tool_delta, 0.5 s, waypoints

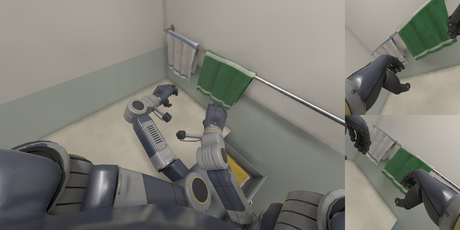R 162 425 300, 19 80 57, 25 -60 76, 46, tips 15 17 124, 21 77 125, 4 77 125, -12 78 122, -28 80 110. L 0 426 403, 32 84 43, -43 54 -73, 46, tips 15 -16 125, 21 -77 125, 4 -77 125, -12 -77 122, -28 -79 109. Base. Head 9 54. Camera 1526, 0 81 58, 100 0 0

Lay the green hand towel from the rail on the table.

R443622425486481525498t500500500i500499500m500499500r500499500l500499500 L548323456521518528501t500499500i500501500m500500500r500500500l500499500 B500500500
